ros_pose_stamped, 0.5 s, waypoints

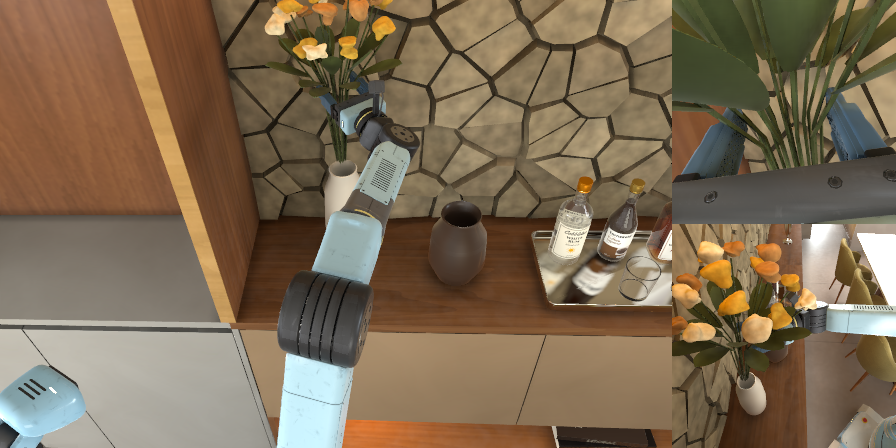R 757 529 1447, 21 96 16, 97 -22 4, 71. Camera 76 -310 2097, 43 57 -70, 75 -66 -7
pose: {position: {x: 0.7574, y: 0.5291, z: 1.4472}, orientation: {x: -0.497, y: -0.418, z: -0.604, w: 0.463}}
gripper: {position: 0.0709}

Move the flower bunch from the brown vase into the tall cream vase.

pose: {position: {x: 0.7640, y: 0.5341, z: 1.3117}, orientation: {x: -0.502, y: -0.418, z: -0.599, w: 0.463}}
gripper: {position: 0.0685}
